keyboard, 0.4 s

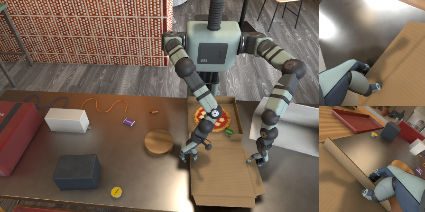R 111 972 604, 19 94 -27, -98 20 2, 21, tips 13 22 104, 20 56 105, 7 57 105, -8 33 53. L 396 990 592, -64 77 -2, -77 -63 12, 19, tips 13 -23 104, 18 -55 105, 3 -56 105, -11 -56 102. Base. Camera 1016, -3 71 71, 100 4 0

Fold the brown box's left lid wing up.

R> r11 s1 q1 l3 x1 thumb 0 1 0 ring 0 0 1 L> x1 index -1 -2 0
